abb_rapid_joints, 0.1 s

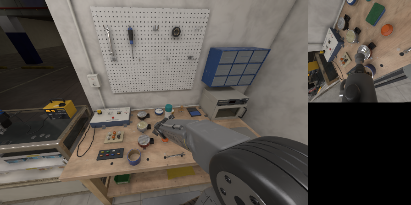R joints -12 -7 0 138 -26 6 -106, 471 78 224, 68 10 -73, -42 -77 -49, 40. Torso joints 529. Base. Camera 28 142 723, 82 -9 -56, -11 -99 0
MoveAbsJ [-11.9,-6.8,0.1,138.2,-25.7,6.3,-105.9], vmax, fine, tool0;
g_MoveTo 40.0;
Set_torso [529.2];
Set_base [0.0,0.0,0.0];

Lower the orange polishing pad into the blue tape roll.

MoveAbsJ [-6.8,-4.2,3.6,138.2,-29.4,1.3,-102.5], vmax, fine, tool0;
